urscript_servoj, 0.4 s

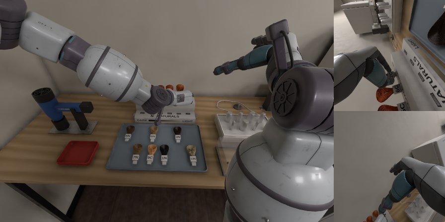R joints 61 -12 -17 139 -7 -89 60, 672 24 402, 62 68 -39, 79 -52 33, 119, tips 21 -14 152, 30 130 154, 6 130 155. L joints -34 135 35 114 -10 -45 56, 839 242 114, 80 40 -44, -47 88 -4, 9, tips 21 -37 153, 24 -76 155, 9 -56 81. Torso joints 399. Camera 226 35 541, 71 32 -63, 42 -91 0
servoj([1.0726, -0.2075, -0.2919, 2.4204, -0.1236, -1.5459, 1.0442]) # right
rq_move(0) # right
set_thumb([0.021, -0.014, 0.152]) # right
set_index([0.030, 0.130, 0.154]) # right
set_middle([0.006, 0.130, 0.155]) # right
servoj([-0.6000, 2.3543, 0.6141, 1.9964, -0.1745, -0.7799, 0.9739]) # left
rq_move(237) # left
set_thumb([0.021, -0.037, 0.153]) # left
set_index([0.024, -0.076, 0.155]) # left
set_middle([0.009, -0.056, 0.081]) # left
set_torso([0.399])

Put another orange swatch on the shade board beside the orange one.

servoj([1.0728, -0.2076, -0.2921, 2.4193, -0.1235, -1.5452, 1.0443]) # right
servoj([-0.6091, 2.3664, 0.6128, 1.9888, -0.1526, -0.7879, 0.9750]) # left
rq_move(255) # left
set_thumb([0.023, -0.048, 0.151]) # left
set_index([0.025, -0.066, 0.152]) # left
set_middle([0.009, -0.056, 0.080]) # left
